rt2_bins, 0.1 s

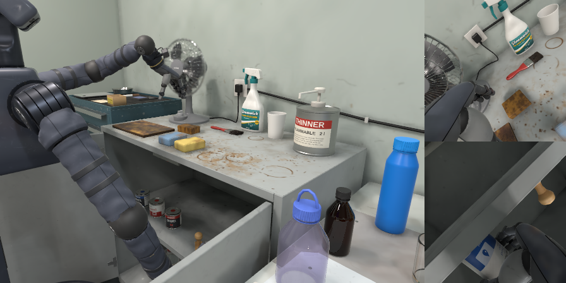R 510 -420 547, 69 -70 16, 71 70 -3, 67, tips 15 6 124, 20 88 125, 4 88 125, -12 87 121, -28 84 110. L 577 -32 1057, 0 0 -100, -100 0 0, 96, tips 15 12 123, 21 -106 124, 4 -106 125, -13 -107 122, -28 -104 102. Camera -106 -975 1202, 67 69 -28, 72 -69 0

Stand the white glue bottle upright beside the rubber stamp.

0 128 128 128 128 128 128 56 128 128 128 128 128 128 128 128 128 128 128 128 128 128 128 128 128 128 128 128 128 0 128 128 128 128 128 128 128 128 128 128 128 128 128 128 128
